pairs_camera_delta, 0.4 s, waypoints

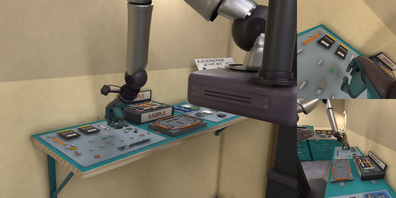R -128 112 1003, -2 98 21, -63 -17 76, 7, tips 17 32 107, 18 63 108, 6 44 75, -10 40 66, -21 39 60. Base. Camera 355, 3 -98 -21

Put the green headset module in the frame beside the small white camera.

position x=-34 y=+15 z=-26 rotation rx=+0.1 ry=+7.4 rz=+2.2 grip=-1 thumb thumb_x=+0 thumb_y=+0 thumb_z=+0 index index_x=+0 index_y=+0 index_z=+0 middle middle_x=+0 middle_y=-1 middle_z=-1 ring ring_x=+0 ring_y=+0 ring_z=+0 little little_x=+0 little_y=+0 little_z=+0 | base forward=+0 left=+0 turn_left=+0.0
